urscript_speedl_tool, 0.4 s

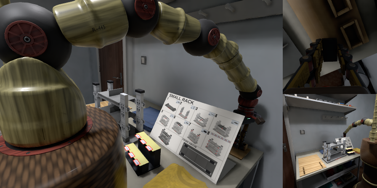R 507 449 635, 0 100 0, 98 0 20, 28. Base. Camera 514, 0 29 96, 100 -1 0

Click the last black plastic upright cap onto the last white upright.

speedl(in_tool([0.084, -0.060, -0.196, -0.01, 0.00, -0.13]), a=5)
rq_move(255)
set_base([0.000, 0.000, 0.000])
